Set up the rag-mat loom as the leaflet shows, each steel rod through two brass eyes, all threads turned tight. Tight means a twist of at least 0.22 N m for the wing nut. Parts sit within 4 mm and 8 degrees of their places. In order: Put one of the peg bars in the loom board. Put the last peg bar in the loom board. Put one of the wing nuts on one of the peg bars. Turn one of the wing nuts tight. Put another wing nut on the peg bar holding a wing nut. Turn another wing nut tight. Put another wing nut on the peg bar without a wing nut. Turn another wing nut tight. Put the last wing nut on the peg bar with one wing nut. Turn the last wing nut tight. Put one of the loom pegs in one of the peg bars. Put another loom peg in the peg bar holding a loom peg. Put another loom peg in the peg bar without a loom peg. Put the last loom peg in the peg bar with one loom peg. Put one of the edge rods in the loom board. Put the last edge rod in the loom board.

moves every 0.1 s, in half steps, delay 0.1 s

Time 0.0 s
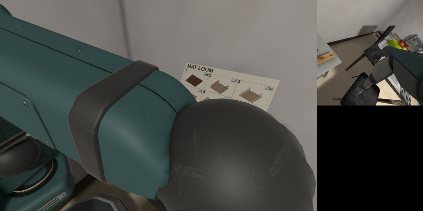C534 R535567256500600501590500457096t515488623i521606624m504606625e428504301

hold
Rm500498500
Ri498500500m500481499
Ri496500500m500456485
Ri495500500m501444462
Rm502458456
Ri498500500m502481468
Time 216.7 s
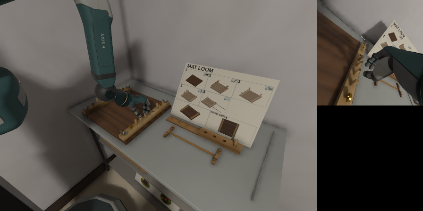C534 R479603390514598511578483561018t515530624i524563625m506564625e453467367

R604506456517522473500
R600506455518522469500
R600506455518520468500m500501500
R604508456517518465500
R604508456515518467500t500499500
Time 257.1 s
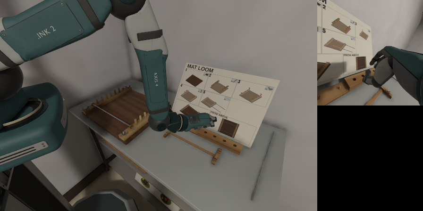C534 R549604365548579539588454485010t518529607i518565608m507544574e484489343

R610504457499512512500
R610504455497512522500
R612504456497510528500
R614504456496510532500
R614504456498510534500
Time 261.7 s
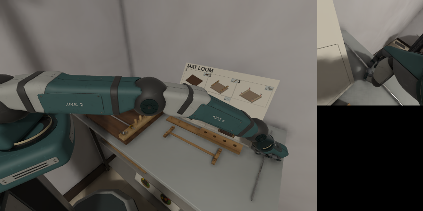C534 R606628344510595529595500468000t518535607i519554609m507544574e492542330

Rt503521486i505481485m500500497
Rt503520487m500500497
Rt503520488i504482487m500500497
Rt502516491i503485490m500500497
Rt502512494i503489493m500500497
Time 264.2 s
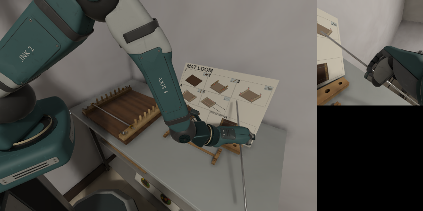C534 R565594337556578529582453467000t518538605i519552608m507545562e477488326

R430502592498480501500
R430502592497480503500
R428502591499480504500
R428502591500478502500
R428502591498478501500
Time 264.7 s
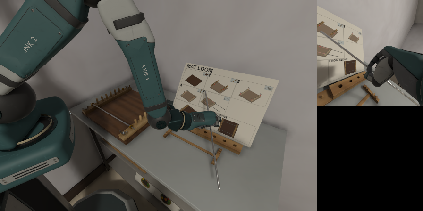C534 R546594359550579536587454482000t518538605i519552608m507545562e472483336

R428502591497476503500
R428502591497476503500
R428502591500476502500
R428502591500476500500
R428502591500474500500
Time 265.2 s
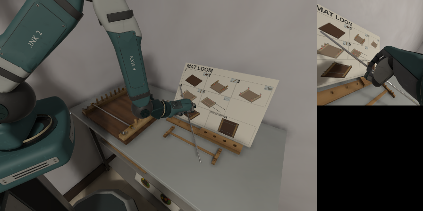C534 R526595383540580545589454502000t518538605i519552608m507545562e466480349

R426502591498474500500
R426502591498474500500
R426502591500474500500
R428500591500474500500
R426502591498472500500
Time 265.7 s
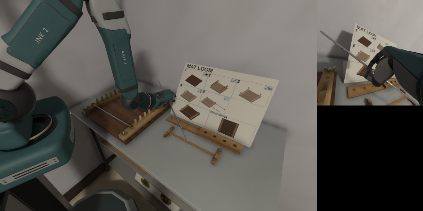C534 R509595403531580551586453521000t518538605i519552608m507545562e460480359

R426502591498472500500
R426502591500472500500
R426500591500474500500
R424500590498474501500
R426500591493474504500
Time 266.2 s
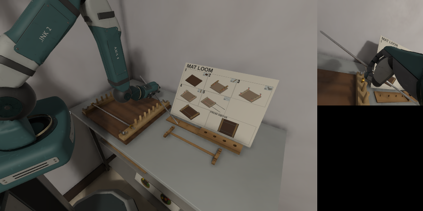C534 R490595424520581556578453540000t518538605i519552608m507545562e451480370

R426498591485474511500
R427496593476474515500
R427496593471474517500
R425498593469476517500
R426504591469476515500
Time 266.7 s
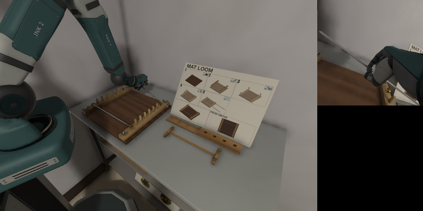C534 R471595447499590543571470564000t518538605i519552608m507545562e438476375

R429512587470478513500
R441534572475482510500
R456554551480486507500
R474556529489492503500t503519487i505480483
R488540514
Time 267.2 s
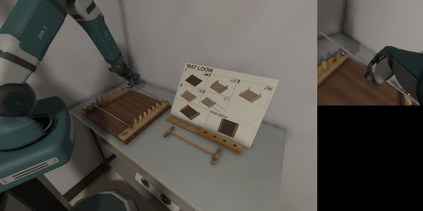C534 R456604463486597520561493579000t518538605i519552608m507545562e431480383

R495520503
hold
hold
hold
R500508500498500501500
R500516498495502503500
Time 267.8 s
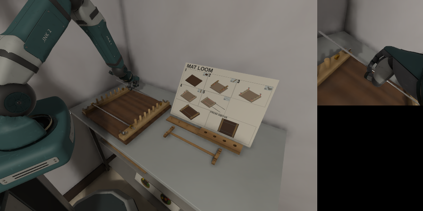C534 R455608464485597520560493579000t518538605i519552608m507545562e432484387

R500518498495502505500
R500516498495502503500
hold
hold
hold
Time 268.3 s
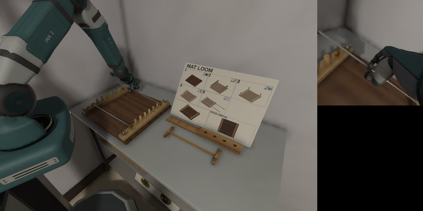C534 R455611464483597516561497579000t518538605i519552608m507545562e432486388

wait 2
R505500497500502500500
R507498496502502500500
R508498494502502499500
R508498494
R508500494502500499500
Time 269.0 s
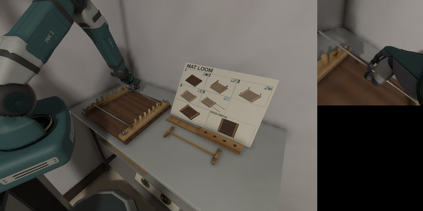C534 R456611463484597518562496578000t518538605i519552608m507545562e433486388

R508500494503500497500
R508500494
R508498494502500499500
R508498494502500499500
R505500495503500497500
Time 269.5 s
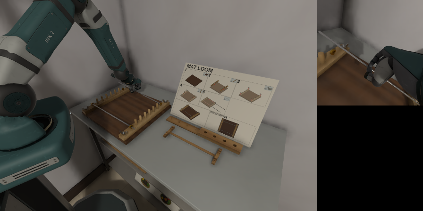C534 R458611462486597520562493578000t518538605i519552608m507545562e434486387

R503500497
hold
hold
hold
R511502490501500496500t503519488i505480482
R522504479502500492500
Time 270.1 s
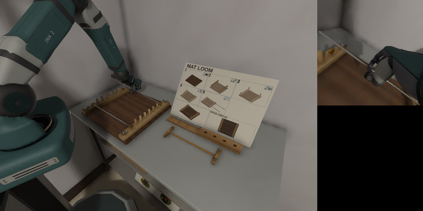C534 R458611461487597521562492578000t518538605i519552608m507545562e434486387

R533506467502500490500
R538506462503500486500
R540506463504498484500
R538510462501498486500
R528514472500500490500
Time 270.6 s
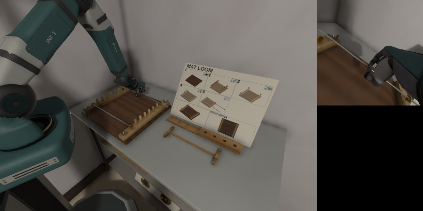C534 R467613453497597524560483578000t518538605i519552608m507545562e438486386

R516518484
R508512494
R502504499500500498500
hold
hold
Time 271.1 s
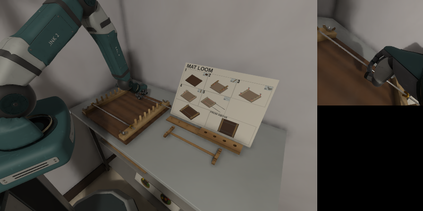C534 R470616450501597524559480578000t518538605i519552608m507545562e441488386

hold
R498500501
R493498502500498500500
R490498506
R490498506500498502500
R492500506
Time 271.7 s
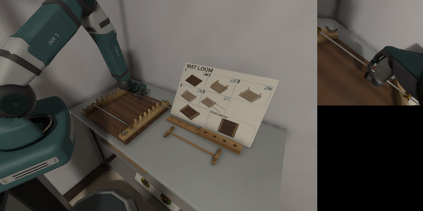C534 R469616451500597524559480579000t518538605i519552608m507545562e440488386

R492500506500500502500
R492500508498498501500
R492500506498498501500
R495498503500500502500
R498498501
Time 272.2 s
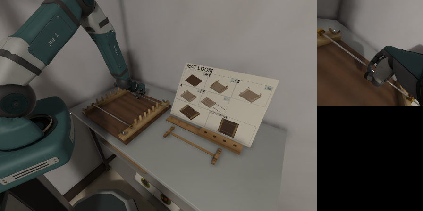C534 R467616453498597523558483579000t518538605i519552608m507545562e439488387

hold
hold
hold
R490500508497498503500
R480500516494498507500
R475500518492498506500
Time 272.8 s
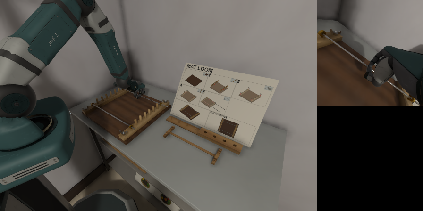C534 R465616454496598522558484580000t518538605i519552608m507545562e439488387

R477500517494498507500t502514492i504484486
R485500511t500505498i501494496
Rt500499500i500501500
Rt500497500i500503500
Rt500494501i499505500
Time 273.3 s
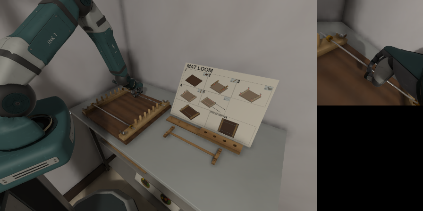C534 R462616457493598518558489581000t518537606i519554608m507545562e437488388

Rt500491502i499511500m500499505
R500500500t500496501i499510500m500498507
Ri500505500m499499509
hold
Rm500500505
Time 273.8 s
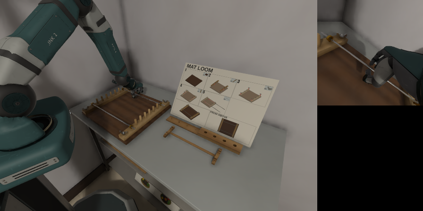C534 R461616457493598518558489581007t518531607i518564608m506543570e436488388

Ri500499500m500500503
hold
hold
R500482498
R500462494t499494500i499506500
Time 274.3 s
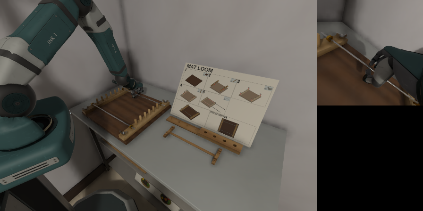C534 R462616457493598518558489581007t518531607i518563608m506543574e436488388

R493446480501498496500t497483502i497516501
R484440463503496495500
R477440445506494491500
R470442431507492489500t500496500
R467446426507492487500
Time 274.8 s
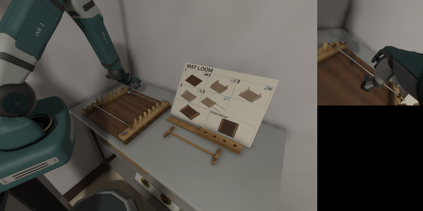C534 R457600446498598522554482582031t515515609i516579609m506543574e431474376

R468450430507492487500
R474460446506494491500
R481474462503496495500
R490488481
hold
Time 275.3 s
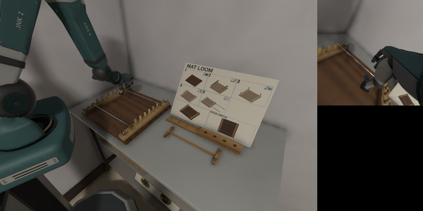C534 R452591434504596527549475583032t516514608i516579609m506543574e427466367

hold
R500500502500500500500
hold
hold
hold
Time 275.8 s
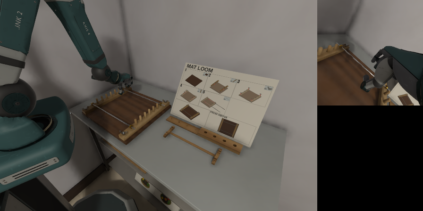C534 R452591434504596527549475584032t516514608i516579609m506543574e427465366

hold
hold
hold
hold
